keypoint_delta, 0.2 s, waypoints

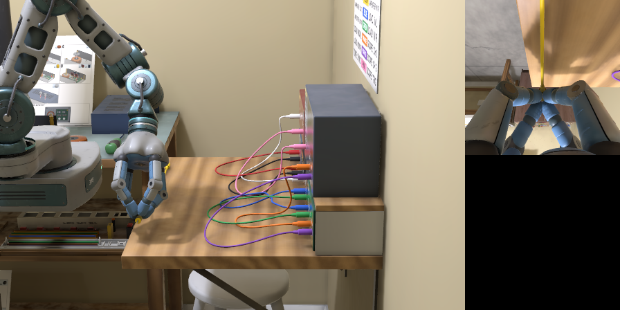R -193 539 1433, -2 80 -60, 69 -43 -59, 4, tips 0 -14 154, 14 0 154, 0 9 153, -10 0 153. Base. Camera 604, 0 29 96, 100 2 0

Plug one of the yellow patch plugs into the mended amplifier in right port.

R507473510512499497507503504t500507496i487500493m500491495r510500495
